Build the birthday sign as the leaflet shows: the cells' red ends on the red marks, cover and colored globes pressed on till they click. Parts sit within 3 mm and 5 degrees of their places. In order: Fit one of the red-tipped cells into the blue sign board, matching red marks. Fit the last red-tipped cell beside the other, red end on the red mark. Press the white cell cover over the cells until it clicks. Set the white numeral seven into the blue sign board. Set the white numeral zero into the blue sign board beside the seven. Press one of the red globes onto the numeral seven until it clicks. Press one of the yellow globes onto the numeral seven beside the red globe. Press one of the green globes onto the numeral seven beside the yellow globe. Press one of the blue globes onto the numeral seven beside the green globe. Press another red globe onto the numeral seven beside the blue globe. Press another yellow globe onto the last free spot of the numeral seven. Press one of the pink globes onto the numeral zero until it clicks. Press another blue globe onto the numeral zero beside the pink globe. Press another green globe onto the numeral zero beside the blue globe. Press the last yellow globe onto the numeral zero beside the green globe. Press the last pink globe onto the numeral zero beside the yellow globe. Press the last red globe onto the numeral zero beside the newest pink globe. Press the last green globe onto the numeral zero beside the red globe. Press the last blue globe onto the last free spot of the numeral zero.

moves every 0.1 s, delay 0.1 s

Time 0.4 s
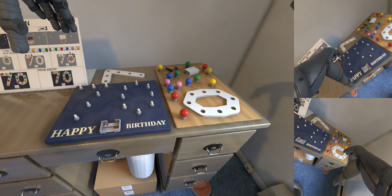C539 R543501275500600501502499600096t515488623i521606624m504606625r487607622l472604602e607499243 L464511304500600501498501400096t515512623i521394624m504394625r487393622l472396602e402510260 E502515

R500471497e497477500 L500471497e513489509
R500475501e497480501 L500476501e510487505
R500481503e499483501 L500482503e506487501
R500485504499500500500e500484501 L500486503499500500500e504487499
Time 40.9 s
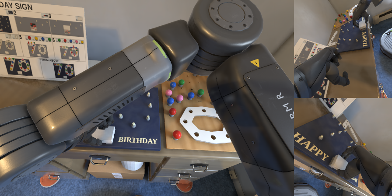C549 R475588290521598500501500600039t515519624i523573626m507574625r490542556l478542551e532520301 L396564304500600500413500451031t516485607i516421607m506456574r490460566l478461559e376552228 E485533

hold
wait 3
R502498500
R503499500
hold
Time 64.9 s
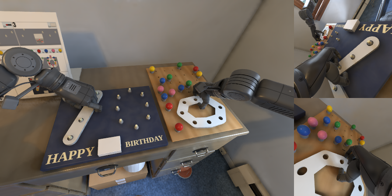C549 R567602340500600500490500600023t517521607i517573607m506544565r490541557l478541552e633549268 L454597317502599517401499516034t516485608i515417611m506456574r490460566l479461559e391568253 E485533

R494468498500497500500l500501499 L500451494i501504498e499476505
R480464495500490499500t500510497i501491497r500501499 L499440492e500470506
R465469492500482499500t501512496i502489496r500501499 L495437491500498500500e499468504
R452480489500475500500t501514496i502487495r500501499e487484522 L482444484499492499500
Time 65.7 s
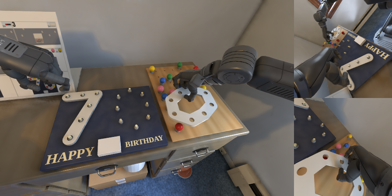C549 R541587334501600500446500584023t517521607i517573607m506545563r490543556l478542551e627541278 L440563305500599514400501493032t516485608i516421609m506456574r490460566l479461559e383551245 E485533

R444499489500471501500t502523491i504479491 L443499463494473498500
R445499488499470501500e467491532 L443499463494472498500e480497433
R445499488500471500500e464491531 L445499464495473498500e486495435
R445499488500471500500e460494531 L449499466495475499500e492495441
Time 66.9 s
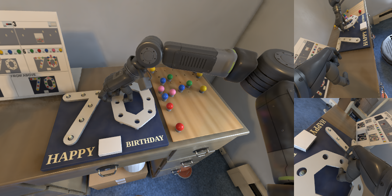C548 R482590321500600500400500491023t517521607i518573608m506545563r490543556l478542551e582541310 L401565278500600500427500431032t516485608i516421609m506456574r490460566l479461559e372550195 E485533

R501504499e500499500
R501501500500500500500
hold
hold
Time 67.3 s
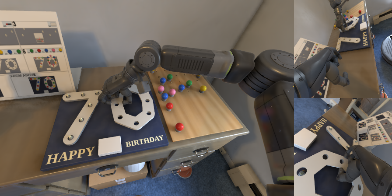C549 R481592321500600500400500491023t517521607i518573608m506545563r490543556l478542551e581541310 L401565278500600500427500431032t516485608i516421609m506456574r490460566l479461559e371550195 E485533

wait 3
R502499499 L502499500
L503499500
R502498500
hold
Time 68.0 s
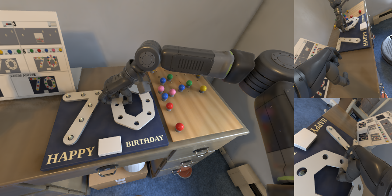C549 R482592321500600500400500491023t517521607i518573608m506545563r490543556l478542551e582541310 L401565278500600500427500431032t516485608i516421609m506456574r490460566l479461559e371550195 E485533

hold
R501499499
hold
R502503499502500500500
R502507500503500499500
R502511500
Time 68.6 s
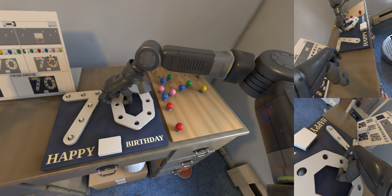C549 R482593321500600501400500491023t517521607i518573608m506545563r490543556l478542551e582541310 L401565278500600500427500431032t516485608i516421609m506456574r490460566l479461559e371550195 E485533

R501512500
R501511499
R501508499
R501504499501500500500
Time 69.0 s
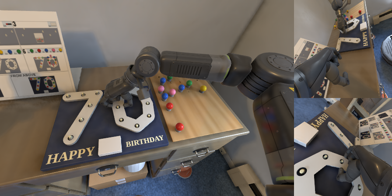C549 R482598322501600502400501491023t517521607i518573608m506545563r490543556l478542551e582543310 L401565278500600500427500431032t516485608i516421609m506456574r490460566l479461559e371550195 E485533

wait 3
R501500499t501512496i501488496
Rt500501500i500499500
Rt500499500i500501500
Rt500498500i500502500
Rt499498500i500503500
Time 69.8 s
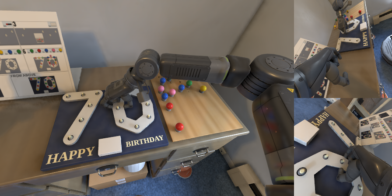C548 R482599322501600503400501491024t517520607i518574607m506545563r490543556l478542551e582544310 L401565278500600500427500431032t516485608i516421609m506456574r490460566l479461559e371550195 E485533

Rt499497500i500503500
Rt497495502i498506502m500499504r500500503l501498502
Rt498495501i498506502m500498507r500499504l500499502
R501500500t498495501i497506502m500498507r500497504l500498506
Rt500497501m500500506r500498505l500500504
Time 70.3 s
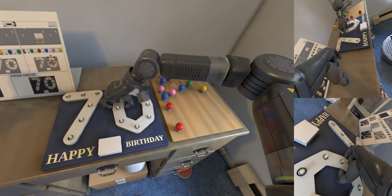C548 R482599322501600503400501491030t515515608i517578608m506544567r490542558l478541552e582544311 L401565278500600500427500431032t516485608i516421609m506456574r490460566l479461559e371550196 E485533

Ri498504502m500501504r500500504l500500502
Rt501499500m500501503r500500504l500500502
R501501500r500500502
Rt502500500r500500502
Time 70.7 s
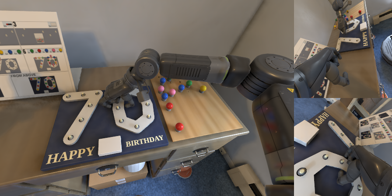C548 R482599322501600503400501491034t515513608i516580608m506544574r490540564l478540557e581544311 L401565278500600500427500431032t516485608i516421609m506456574r490460566l479461559e371550196 E485533

R501497500t501501500l501500501
R501491499500500500500t501502500
R501481499i499502501
R501472499t500501500i500498500l500499501e500484498
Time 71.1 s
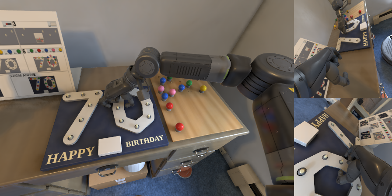C549 R482597321501600503400501491034t516514608i515582610m506544574r490540566l479540558e582544310 L401565278500600500427500431032t516485608i516421609m506456574r490460566l479461559e371550195 E485533

R501471499i501497499e500485498
R501476500e498489499
R501486500
R501493500
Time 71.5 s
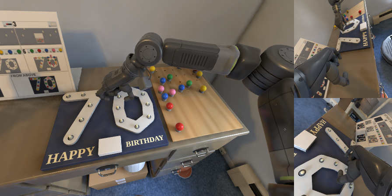C549 R482587322501600503400501491032t516515608i516580609m506544574r490540566l478539559e582538310 L401565278500600500427500431032t516485608i516421609m506456574r490460566l479461559e371550195 E485533

hold
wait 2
Rt500499501i500501502m500500501
Rt501496507i500506509m500501512
Rt502487514i502516515m499509532
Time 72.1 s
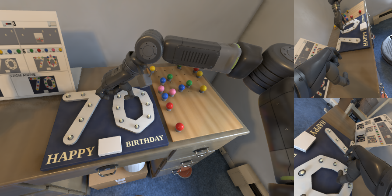C549 R482586321501600503400501491032t516515608i516580610m506544574r490540566l478539559e582538309 L401565278500600500427500431032t516485608i516421609m506456574r490460566l479461559e371550195 E485533

Rt499479513i505520512m499538546
Rt498479507i507516505m501559536
Rt499487501i506508500m501545516
Rt499494499i503503499m501527501
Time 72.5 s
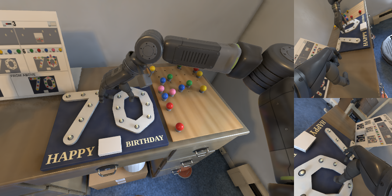C549 R482586321501600503400501491082t516493624i521603625m505579624r490540566l478539559e582538309 L401565278500600500427500431032t516485608i516421609m506456574r490460566l479461559e371550195 E485533

hold
Rm500506500
hold
hold
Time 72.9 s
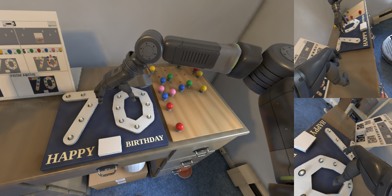C549 R482586321501600503400501491096t515488623i523606624m506606625r490540566l478539559e582538309 L401565278500600500427500431032t516485608i516421609m506456574r490460566l479461559e371550195 E485533

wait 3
R503494500t500508502i500493502m500497500
R506490500t500514502i500487502m500491500
R513487500t500516501i500485501m500488500
R521489500500501500500t500511500i500489500m500488500
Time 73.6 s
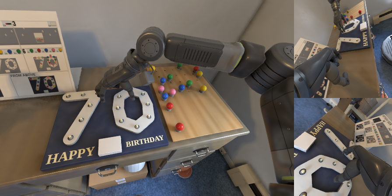C549 R483584322501600503400501491085t515498625i523595626m506601625r490540566l478539559e583537309 L401565278500600500427500431032t516485608i516421609m506456574r490460566l479461559e371550195 E485533

R531492501499502500500t500509500i500490500m500488500
R539495502499502500500t500511500i500489500m500488500e533502487
R544497502499502500500t500513500i500489500m500488500e536503484
R546498502499502500500t500510500i500490500m500488500e536505482
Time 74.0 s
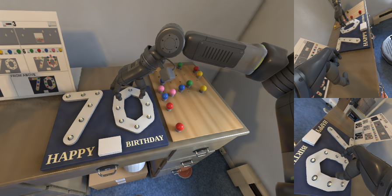C549 R496581323500600502400501493056t515512625i523581626m506585625r490540566l478539559e593537306 L401565278500600500427500431032t516485608i516421609m506456574r490460566l479461559e371550195 E485533

R547499502499503500500t500502500i500495500m500493500e536507480
R548500503499503500500t500502500i500497500m500495500e535507478
R547500503499503500500t500503499i500497499
R546500502499502500500t501516497i500491498m500493498r500500498l501501498
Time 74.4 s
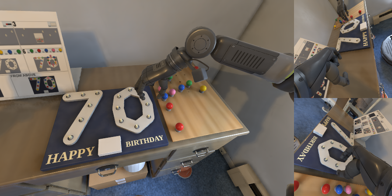C549 R514581324500600501400500497041t515518625i523574626m506575625r490540566l478539559e608540298 L401565278500600500427500431032t516485608i516421609m506456574r490460566l479461559e371550195 E485533

R542502502499502500500t500502500i500499500m500499500r500500501l501500500
R536505501t500497501i500503501r500500501l500500501
R525510501500501500500m500502501
R515513500500501500500
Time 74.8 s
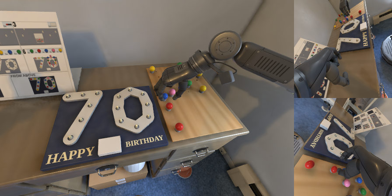C548 R530583325500600500400500500035t515522624i523572625m506573625r490540566l479539559e619544289 L401565278500600500427500431032t516485608i516421609m506456574r490460566l479461559e371550195 E485533

R506512500t500499500
R502509499
R500506499
hold
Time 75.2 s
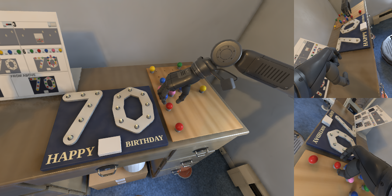C548 R533588325500600500400500500037t515521625i523573626m506573625r490540566l478539560e621546286 L401565278500600500427500431032t516485608i516421609m506456574r490460566l479461559e371550196 E485533

hold
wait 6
R500506499t500506500i500494500m500495500
R500513499
R500515499t500505500i500494500m500495500e499501501
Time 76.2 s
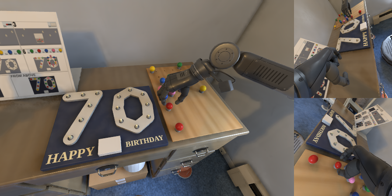C548 R532590325500600500400500500031t515524625i523570626m506570625r490540566l478539560e621546286 L401565278500600500427500431032t516485608i516421609m506456574r490460566l479461559e371550196 E485533

R501512500t500505500i500494500m500495500
R501506499500500500500t500505500i500494500m500495500
R501502499t500502500i500496500m500495500
Rm501500500
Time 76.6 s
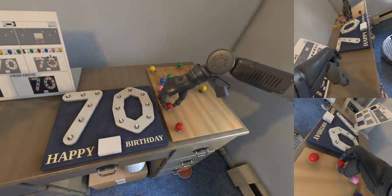C548 R532593325500600500400500500022t515528625i524564626m506565626r490540566l478539560e622547286 L401565278500600500427500431032t516485608i516421609m506456574r490460566l479461559e371550196 E485533

Rt501508498i499495499m500497499r500500499l501500499 L501499500
Rt501515495i499492497m500495497r500500497l501500497
Rt502519494i499490496m500492496
Rm500493497r500500497l501500497
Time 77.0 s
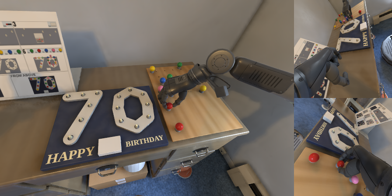C548 R532593325500600500400500500020t515529624i524563626m506564625r490540564l479539558e621547286 L401565278500600500427500431032t516485608i516421609m506456574r490460566l479461559e371550196 E485533

R501499499i498490497r500500497l501500497
R500491499m499493498r500500497
R498481500r500500497l500500498
R489467500
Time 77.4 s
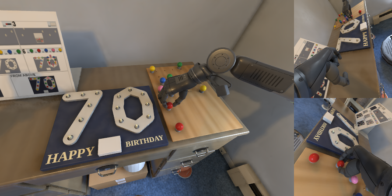C549 R532592325500600500400500500019t515529624i524563626m506564625r491540561l480539555e621547286 L401565278500600500427500431032t516485608i516421609m506456574r490460566l479461559e371550196 E485533

R476461501500501500500r500501497l500501498
R457469502500502500500t502515496i499491498m500494498e469481527
R441483503500503500500t502512497i499492498m500495498l500501498e457482534
R432494503500504500500r499501498e450484535
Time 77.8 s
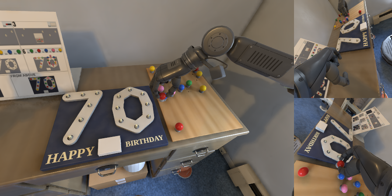C549 R520579326500600500400500502019t515529624i524563626m506564625r491541558l479540552e615541292 L401565278500600500427500431032t516485608i516421609m506456574r490460566l479461559e371550196 E485533

R431498503500504500500t502513497l500501499e447488532
R430499503500504500500t502515496i498491497m500494498r499501499e442488529
R430499503501504501500t502517495i498490497m500493497r500502499e438490525
R431499503501503501500t502518495l500501500e438490519
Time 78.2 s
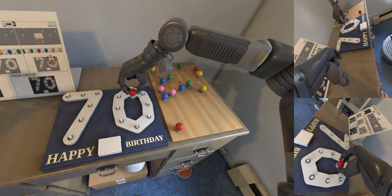C549 R492578327501600499400501507019t515529624i524563626m506563625r490542556l479541551e593535305 L401565278500600500427500431032t516485608i516421609m506456574r490460566l479461559e371550195 E485533

R431499503501503501500
R432499504501504501500
R432500504501504501500
R431499504501504501500e429500499
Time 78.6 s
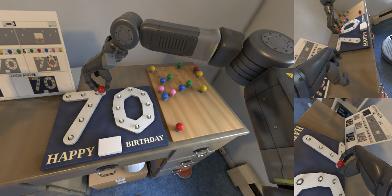C549 R464579329501600500401501512019t515529624i524563626m506563625r490543556l478542551e568532311 L401565278500600500427500431032t516485608i516421609m506456574r490460566l479461559e371550195 E485533

R432500504501504501500e428501493
R439502503501503501500e434504489
R450506503501503501500
R468509503
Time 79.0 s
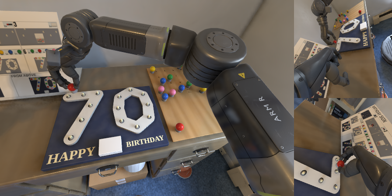C548 R438580330501600500401501516019t515529624i524563626m506563625r490543556l478542551e540533309 L401565278500600500427500431032t516485608i516421609m506456574r490460566l479461559e372550196 E485533

R485511501
R497509501e494513500
Re497512501
hold
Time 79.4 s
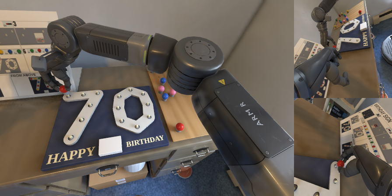C548 R431584330500600500402500518019t515529624i524563626m506563625r490543556l478542551e531537306 L402565278500600500427500431032t516485608i516421609m506456574r490460566l479461559e372550196 E485533

hold
R502500499
hold
hold
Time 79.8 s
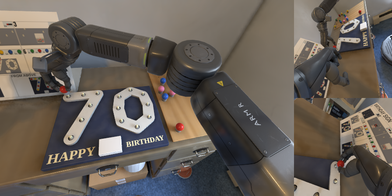C548 R431584330500600500402500518019t515529624i524563626m506563625r490543556l478542551e531539307 L401565278500600500427500431032t516485608i516421609m506456574r490460566l479461559e372550196 E485533

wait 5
R502498499
hold
hold
hold
R502500498
R503500497
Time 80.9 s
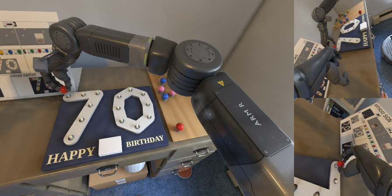C548 R431584330500600500402500518019t515529624i524563626m506563625r490543556l478542551e531538307 L401565278500600500427500431032t516485608i516421609m506456574r490460566l479461559e372550196 E485533

R503502498
R502503499
R501506499
R501507499
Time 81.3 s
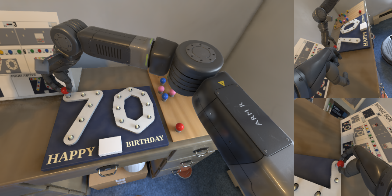C548 R432585330500600500402500518019t515529624i524563626m506563625r490543556l478542551e532539307 L401565278500600500427500431032t516485608i516421609m506456574r490460566l479461559e372550196 E485533

R501510499
R501510499
R502510499
R502511499
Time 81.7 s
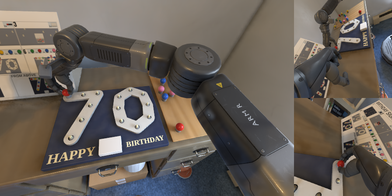C548 R432588330499600501402499518019t515529624i524563626m506563625r490543556l478542551e532541308 L401565278500600500427500431032t516485608i516421609m506456574r490460566l479461559e372550196 E485533

R501507499499500499500
R501501499
R502498498
R502496498
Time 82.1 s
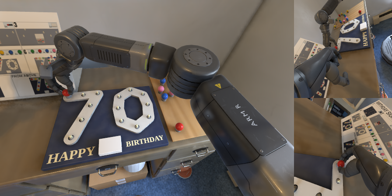C548 R431588330499600500402499518019t515529624i524564626m506564625r490543556l478542551e531541308 L401565279500600500427500431032t516485608i516421609m506456574r490460566l479461559e371550196 E485533

R502495498
hold
hold
hold
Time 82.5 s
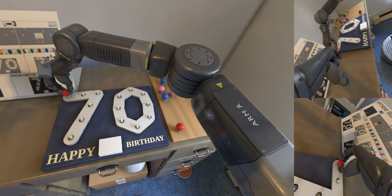C549 R432588330500600500402500518019t515530624i524564626m506564625r490543556l478542551e532541307 L402565278500600500427500431032t516485608i516421609m506456574r490460566l479461559e372550195 E485533

R501497498t501512496i499492497m500494497
R501498498t500504499i500497499m500498499
Rt500499500i500501500m500501500
R501497499t500499500m500501500
R501496499t500498500i499502500m500502500
R501495499t500498500i500502500m500502500
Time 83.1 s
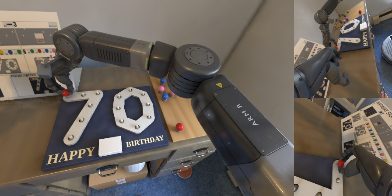C548 R432587330500600500402500518022t515529624i524566626m506566625r490543556l478542551e532541307 L401565278500600500427500431032t516485608i516421609m506456574r490460566l479461559e372550195 E485533

R504489501t500495500i500506500m500505500r500499501l500499501
R509483504t500493500i500507500m500506500r500499502l500500503
R522480513500502500500r500498506l500499504e514490504
R536482522500503500500i500502499r500499504l501498506e527490507
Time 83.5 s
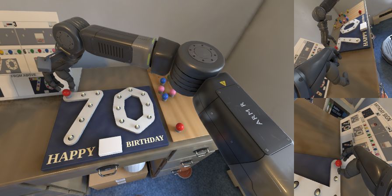C548 R434583331500600500402500518034t515523624i524572626m506572625r490542558l478542553e533539308 L401565278500600500427500431032t516485608i516421609m506456574r490460566l479461559e372550196 E485533

R549489532500505500500r500499506e538495509
R556495536500505500500r500499505l500500502e542501509
R558499537500505500500r500499503l500500502e542505507
R559499537500505500500r500500502e540506505
